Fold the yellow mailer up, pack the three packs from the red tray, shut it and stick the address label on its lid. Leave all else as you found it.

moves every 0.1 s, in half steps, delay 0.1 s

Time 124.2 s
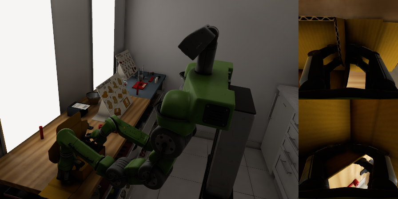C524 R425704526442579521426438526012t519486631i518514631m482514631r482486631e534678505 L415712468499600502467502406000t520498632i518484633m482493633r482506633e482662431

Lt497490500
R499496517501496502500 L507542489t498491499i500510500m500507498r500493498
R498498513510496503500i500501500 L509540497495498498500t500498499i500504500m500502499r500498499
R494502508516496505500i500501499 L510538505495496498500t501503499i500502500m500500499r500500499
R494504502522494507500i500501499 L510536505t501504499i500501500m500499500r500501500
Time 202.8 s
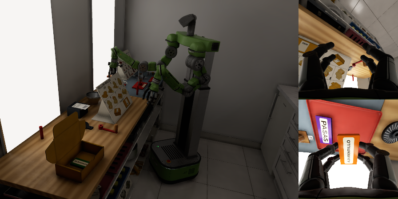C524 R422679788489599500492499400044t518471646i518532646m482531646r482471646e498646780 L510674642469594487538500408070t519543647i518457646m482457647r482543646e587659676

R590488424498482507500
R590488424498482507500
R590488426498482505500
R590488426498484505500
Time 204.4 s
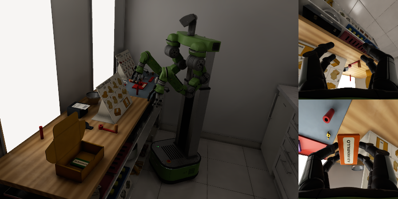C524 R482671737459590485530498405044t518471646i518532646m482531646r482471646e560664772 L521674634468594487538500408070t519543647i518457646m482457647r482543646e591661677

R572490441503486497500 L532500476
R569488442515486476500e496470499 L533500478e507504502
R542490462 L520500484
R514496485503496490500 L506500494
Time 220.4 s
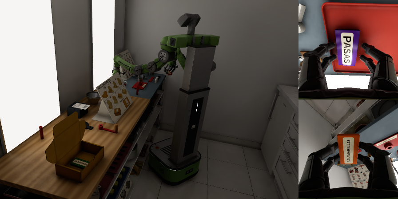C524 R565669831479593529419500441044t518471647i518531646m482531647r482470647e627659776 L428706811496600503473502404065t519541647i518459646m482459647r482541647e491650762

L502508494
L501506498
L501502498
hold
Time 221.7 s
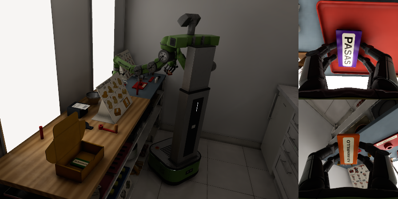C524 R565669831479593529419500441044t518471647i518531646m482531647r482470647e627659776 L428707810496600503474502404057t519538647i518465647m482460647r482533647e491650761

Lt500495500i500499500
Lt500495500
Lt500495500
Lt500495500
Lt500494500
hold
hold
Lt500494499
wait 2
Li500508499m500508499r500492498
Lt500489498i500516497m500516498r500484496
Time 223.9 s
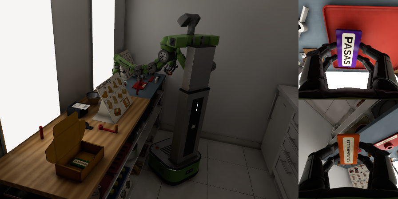C524 R565669831479593529419500441044t518471647i518531646m482531647r482470647e627659776 L429696810496600504473502404049t519532646i518466646m482465646r482531646e491649761

L526392474500508503500
L545418456504520505500
L564448435506530509500
L579470422506534512500
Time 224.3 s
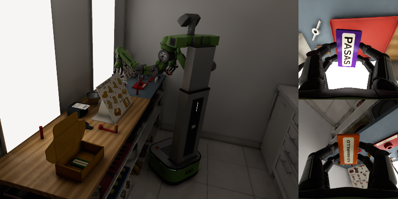C524 R565669831479593529419500441044t518471647i518531646m482531647r482470647e627659776 L435680804492599507464504407049t519532646i518466646m482465646r482531646e494647758

L583478417506536512500
L584482415506536512500
L586484422506536512500
L593484437506536512500
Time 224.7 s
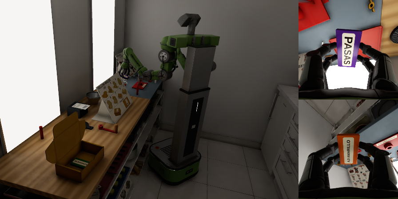C524 R565669831479593529419500441044t518471647i518531646m482531647r482470647e627659776 L453675785484597517439504421049t519532646i518466646m482465646r482531646e517657739

L603486451506536512500
Re500502500 L609488463506536512500e603504434
L606488473505534511500
L571490485502522507500
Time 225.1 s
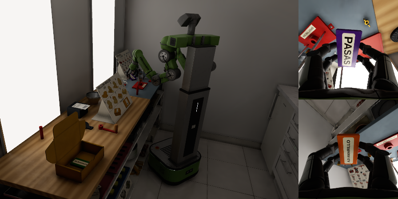C524 R565669831479593529419500441044t518471647i518531646m482531647r482470647e626659776 L474672778479594527422501438049t519532646i518466646m482465646r482531646e537660725

hold
hold
hold
hold
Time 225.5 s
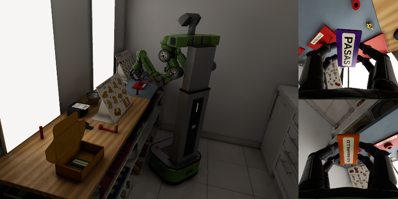C524 R565669831479593529419500441044t518471647i518531646m482531647r482470647e626659776 L478672777479594528419500441049t519532646i518466646m482465646r482531646e539660724

hold
L504500498
L503500500
hold
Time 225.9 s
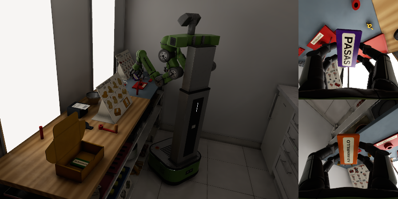C524 R565669831479593529419500441044t518471647i518531646m482531647r482470647e626659777 L478672777480594527419500441049t519532646i518466646m482465646r482531646e539660724

hold
hold
hold
Le494508505
hold
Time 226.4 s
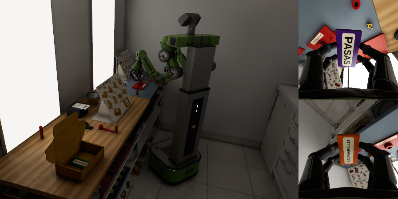C524 R565669831479593529419500441044t518471647i518531646m482531647r482470647e626659777 L478672777480594527419500441049t519532646i518466646m482465646r482531646e539661724

L501498498500502500500
hold
hold
hold
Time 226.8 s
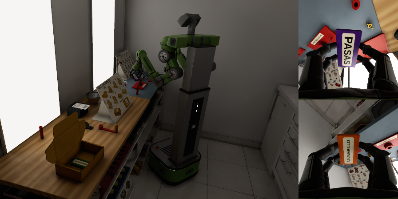C524 R565669831479593529419500441044t518471647i518531646m482531647r482470647e626659777 L478672777480594528419500442049t519532646i518466646m482465646r482531646e539661724

hold
B499500500
B497501500
B496502501
B495502502
B493503502
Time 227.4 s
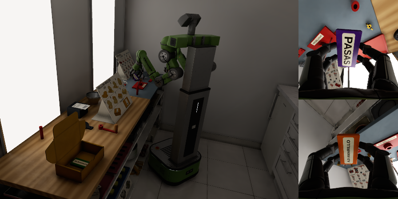C524 R565669830478593529419500441044t518471647i518531646m482531647r482470647e627659776 L478672776480594527419500441049t519532646i518466646m482465646r482531646e539661723

B492503502
B491504503
B491503503
B490504503
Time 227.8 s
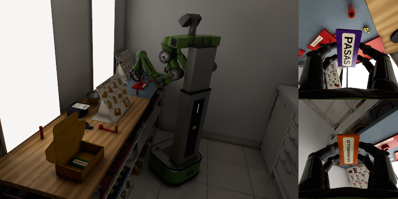C524 R565669826478593529420500440044t518471647i518531646m482531647r482470647e627659773 L478672771480594527419500441049t519532646i518466646m482465646r482531646e540661720

B490504503
B489504503
B490504503
B491504503
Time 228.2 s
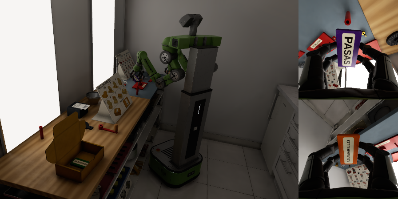C524 R566669821478593529420500440044t518471647i518531646m482531647r482470647e628659768 L479672765480594527420500440049t519532646i518466646m482465646r482531646e541661714

B492503502
B492502502
L502500501t499486497m500517497r500481496 B493502502
B495502502
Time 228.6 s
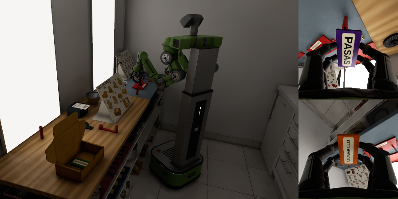C524 R566669818478593529421500439044t518471647i518531646m482531647r482470647e629659765 L480672762480594527420500440049t519532646i518466646m482465646r482531646e542661711

B497502501
hold
B497501500
B491503502
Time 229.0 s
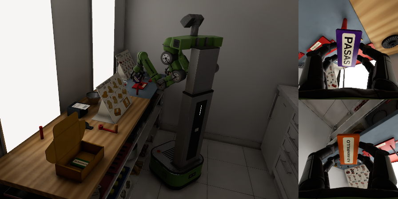C524 R566669816478593529421500439044t518471647i518531646m482531647r482470647e629659764 L480672760479594527420500439049t518532646i518466646m482465646r482530646e542661709

B480508506
Rt500516495i500481496r500521493 B468512510
B457516513
B448519515
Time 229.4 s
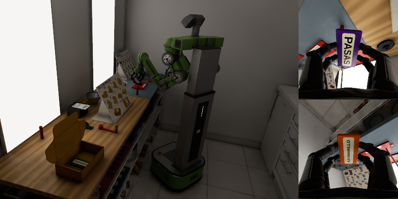C524 R567670807477593528422500437044t518471646i518532646m482531647r482471646e631659756 L482672749479594526422500438049t518532646i518466646m482465646r482530646e545661701

B441522517
Rt500514496i500479495 B438523518
B437524518
B438524518
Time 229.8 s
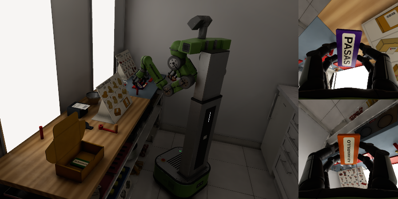C524 R572669776476593527426500433044t518472646i518532646m482531647r482471646e638659728 L490672714478594526425500434049t518532646i518466646m482465646r482530646e556661667

B441522517
B447520516
B455517513
B465513510
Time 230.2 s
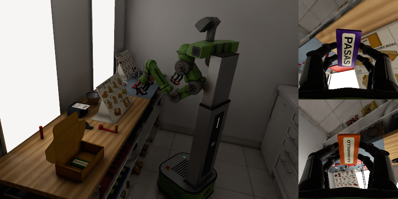C524 R576669754474593526428500430044t518472646i518532646m482531647r482471646e643659712 L497672688476594525428500431049t518532646i518466646m482465646r482530646e563661648

B476509507
Lt501486497m499518496 B488504504
B497503502
B499505502
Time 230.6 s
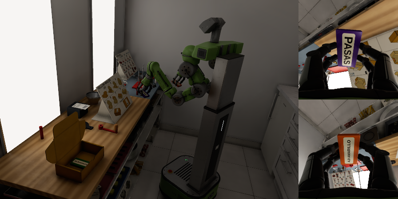C524 R578669744474593526430500429044t518472646i518532646m482531647r482471646e647659701 L500672677476594525429500429049t519532646i518466646m482465646r482530647e568661636

B498511503
B495517505
B494523507
B492527509
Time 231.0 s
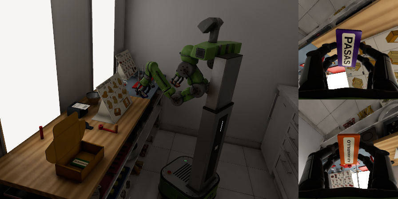C524 R573669740474593525431500428044t518472646i518532646m482531647r482471646e643659696 L496672671476594523430500428049t519532647i518466646m482465646r482530647e565661629

B490532511
B489537513
B488541514
B487545515
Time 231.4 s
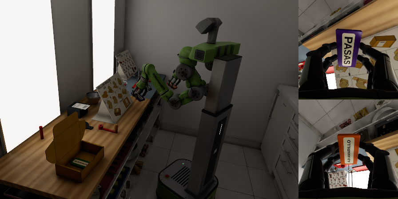C524 R563669724473593524433500426044t518472646i518532646m482531647r482471646e634659683 L489672653475594523433500426049t519532647i518466646m482465646r482530647e559661614

B485549517
B484554518
B482557519
B482560520
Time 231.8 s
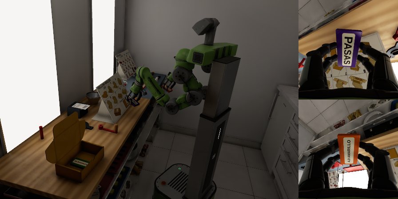C524 R551669704472593523437500423044t518472646i518532646m482531647r482471646e625659669 L480672630474594522436500423049t519532647i518466646m482465646r482530647e553661597

B481563522
B480565522
B479567523
B479569523
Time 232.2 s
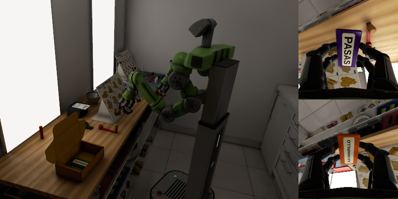C524 R535669675471593521441500419044t518472646i518532646m482531647r482471646e612659645 L469672597473594520441500419049t519532647i518466646m482465646r482530647e544661569

B478571524
B478572524
B478573525
B478573525
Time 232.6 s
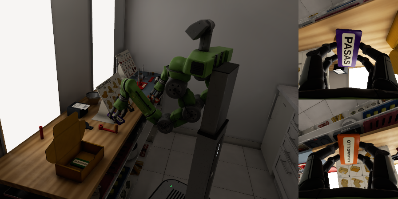C524 R518669637469593519448500415044t518472646i518532646m482531647r482471646e596659610 L458672554471594518447500415049t519532647i518466646m482465646r482530647e535661529

B477573525
B478572524
B478571524
B478570524
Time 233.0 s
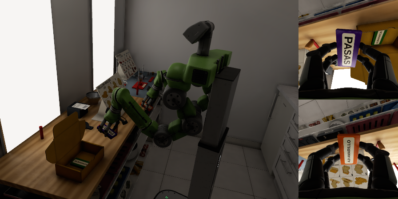C524 R505669602468593517454500411044t518472646i518532646m482531647r482471646e585659581 L451672515470594516453500412049t519532647i518466646m482465646r482530647e529661495

B479568523
B480566522
B481564522
B481562521
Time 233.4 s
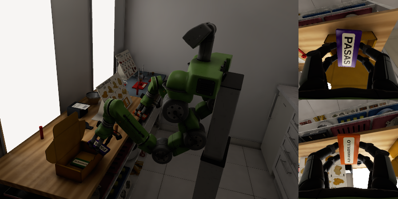C524 R496669569467593515460500408044t518472646i518532646m482531647r482471646e576659553 L447672478469594514459500409049t519532647i518466646m482465646r482530647e527661463

B482558520
B483555518
B485551517
B486547516
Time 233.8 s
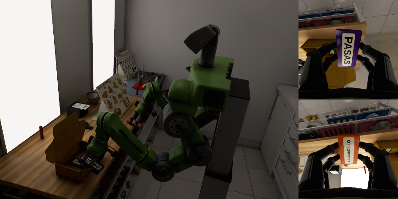C524 R490669541466593513465500406044t518472646i518532646m482531647r482471646e571659529 L446672447468594512464500407049t519532647i518466646m482465646r482530647e526661437

B487543515
B489539513
B490534511
B492529510
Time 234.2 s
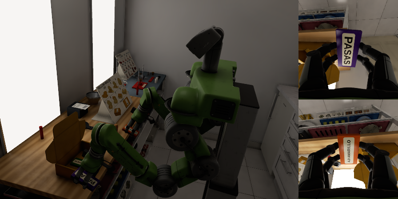C524 R486669522465593512468500405044t518472646i518532646m482531647r482471646e568659516 L446672428468594511468500405049t519532647i518466646m482465646r482530647e526661422

B493524508
B495519507
B496514505
B497508503
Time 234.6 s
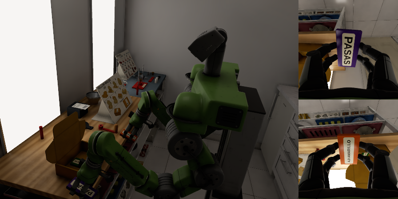C524 R485669511465593511470500404044t518472646i518532646m482531647r482471646e566659505 L447672415468594511470500405049t519532647i518466646m482465646r482530647e527661410

hold
hold
hold
hold
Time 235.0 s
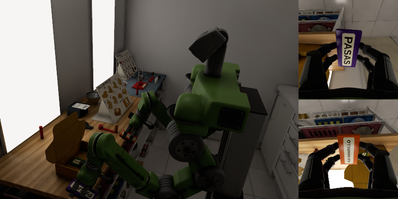C524 R485669509465593511471500404044t518472646i518532646m482531647r482471646e566659502 L447672414468594510470500405049t519532647i518466646m482465646r482530647e527661408

hold
hold
L488504537499500496500e487490506
L478508578497500490500
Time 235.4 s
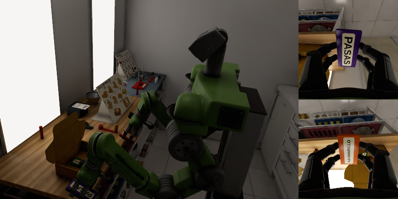C524 R485669509465593511471500404044t518472646i518532646m482531647r482471646e566659503 L447672414468594510470500405049t519532647i518466646m482465646r482530647e527661408

L471510601496500489500
Ri500478494r500519494 L471510601497500490500
L471510601497502490500
L472510599499502490500
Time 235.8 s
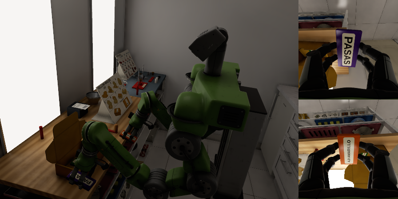C524 R485669510465593511471500404044t518472646i518532646m482531647r482471646e566659503 L441675434475597507470500405049t519532647i518466646m482465646r482530647e519658412

L472510599499500490500
L472508599497500490500
L470510599497500490500
L470510599499502490500
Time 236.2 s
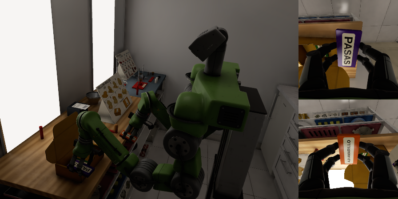C524 R485669510465593511471500404044t518472646i518532646m482531647r482471646e566659503 L434678457485599504470499405049t519532647i518466646m482465646r482530647e503653424

L470510599499502490500
L472508599499500490500
L472510599499500490500
L472510599500502492500
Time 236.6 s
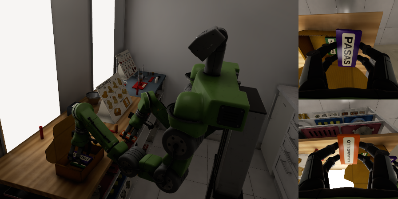C524 R485669510465593511471500404044t518472646i518532646m482531647r482471646e567659503 L428680475492600502470500405049t519532647i518466646m482465646r482530647e494650434

L472510599500502492500
L473506590500500492500
L482502558
hold
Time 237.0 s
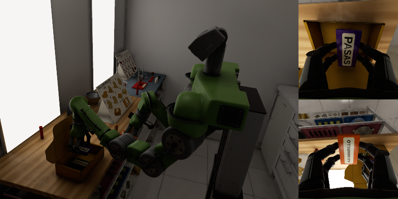C524 R485669510465593511471500404044t518472646i518532646m482531647r482471646e567659503 L422682494500600500469500405049t519532647i518466646m482465646r482530647e483643448

L502498499
hold
hold
hold
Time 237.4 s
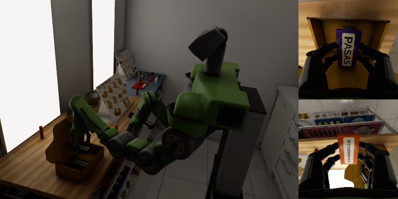C524 R485669510465593511471500404044t518472646i518532646m482531647r482471646e567659503 L422682495499600501469501405049t519532647i518466646m482465646r482530647e481642449

L499500498
L499500496
hold
hold
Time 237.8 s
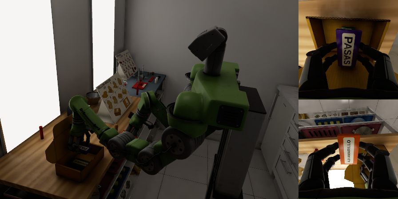C524 R485669510465593511471500404044t518472646i518532646m482531647r482471646e567659503 L422682495499600501469501405049t519532647i518466646m482465646r482530647e481642449

hold
L502536499
L503572501
L503594501e507552496
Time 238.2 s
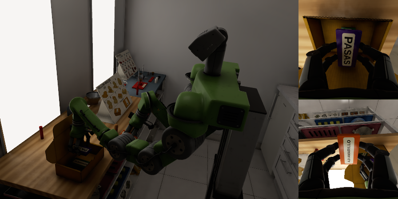C524 R485669510465593511471500404044t518472646i518532646m482531647r482471646e567659503 L422687495499600501469501405049t519532647i518466646m482465646r482530647e481643449

L500588500
L502568499
L502538499
L504516499
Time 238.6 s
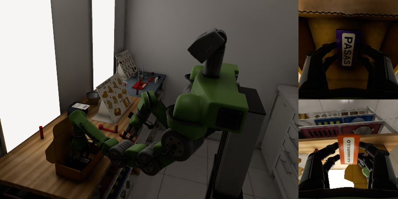C524 R485669510465593511471500404044t518472646i518532646m482531647r482471646e566659503 L422703495499600501469501405049t519532647i518466646m482465646r482530647e483652448

hold
hold
L501502497
Lt499490498i500516496m500513497r500486497
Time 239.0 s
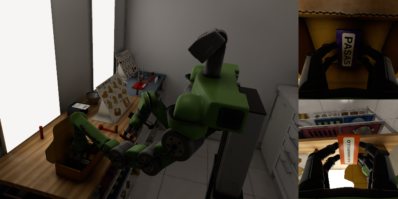C524 R485669510465593511471500404044t518472646i518532646m482531647r482471646e566660503 L422704495498600501469501405049t519532647i518466646m482465646r482531647e483653448

Lt500497499i500506499m500505499r500495499
Lt500501500i500499500m500499500r500501500
Li500499500r500501500
Lt500502500i500498500m500498500r500502500
Lt500502500i500498500m500498500r500502500
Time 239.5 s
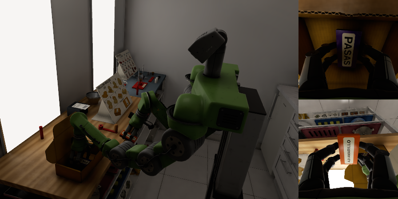C524 R485669510465593511471500404044t518472646i518532646m482531647r482471646e566660503 L422705495499600501469501405054t519534647i518464646m482463646r482533647e483653448

Lt500506500i500495500m500494500r500507500
Lt500506500i500494500m500494501r500508500
Li500496500m500496501
Rm500477494r500519495 Lm500500501
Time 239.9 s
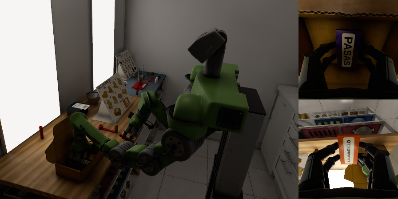C524 R485669510465593511471500404044t518472646i518532646m482531647r482471646e566659503 L422705495499600501469501405064t519540647i518460646m482458646r482539647e483653448

Lm500502500
hold
L501490497
L501456497
L501418497
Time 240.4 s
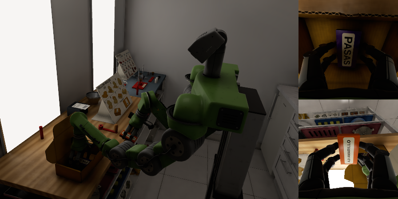C524 R485669510465593511471500404044t518472646i518532646m482531647r482471646e566659503 L422703495499600501469501405066t519541647i518459646m482459647r482541647e483653448

L503396495501500502500
L507398483501500504500
L517422455502498508500
L527450425502498512500
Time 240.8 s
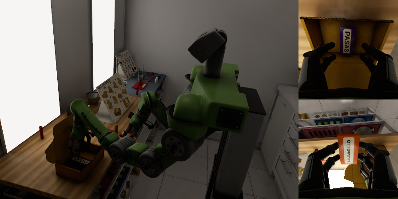C524 R485669510465593511471500404044t518472646i518532646m482531647r482471646e566659503 L423682491495600503469501405066t519541647i518459646m482459646r482541647e484647446

L536474405502500512500
R496500495 L538484398502500512500
R461506489498500494500 L537490396502500512500
R421514481496500489500 L535490397502500512500
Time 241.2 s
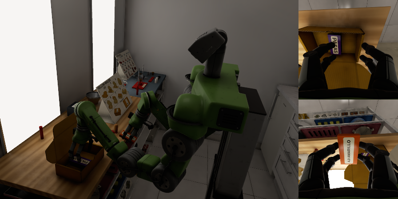C524 R484670509466593510471500404044t518472646i518532646m482531647r482471646e566660503 L429678474486599505470501405066t519541647i518459646m482459646r482541647e493652436

R399518477495500485500 L533492398502498512500
R396518474495500485500 L531492398502498512500
R396516476495502485500 L535492397502500512500
R398516475494502487500e396464495 L538490398502500512500
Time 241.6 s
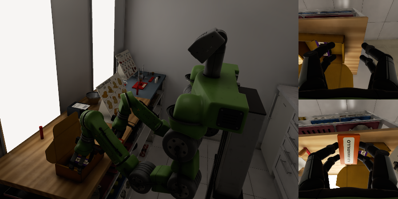C524 R461674504479598507470501405044t518472646i518532646m482531647r482471646e540654502 L436676451475596508470500405066t519541647i518459646m482459646r482541647e509660420

R400516474494500487500e398460494 L540490398504498511500
R400518474495500489500e395464493 L536492405502498512500
R398518475495500489500 L523498439
R396518476492500488500 L509500476
